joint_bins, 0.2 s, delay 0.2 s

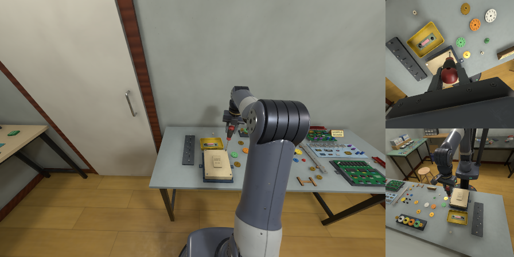R joints 6 36 63 0 80 6, 579 -52 1027, 1 0 -100, -21 -98 0, 33. Torso joints 469. Base. Camera 26 155 1505, 77 1 -64, 2 -100 0

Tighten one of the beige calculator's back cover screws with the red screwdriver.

128 127 129 128 127 216 54 128 128 128 128
